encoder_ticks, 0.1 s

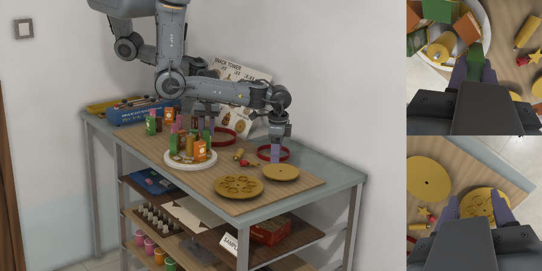R joints -9 -5 26 95 6 -85 15, 332 -398 158, 0 0 -100, -74 -67 0, 57. L joints 10 3 -51 76 -45 -77 140, 295 -42 134, 0 0 -100, 71 -70 0, 27. Torso joints 786. Base. Camera -843 -1669 935, 52 76 -38, 83 -56 1
1950,1992,2346,3128,2119,1082,2216,57,2162,2077,1464,2914,1537,1174,3644,27,786,0,0,2048

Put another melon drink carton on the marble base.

1949,1992,2347,3128,2119,1082,2215,57,2187,2083,1414,2859,1591,1234,3629,25,786,0,0,2048
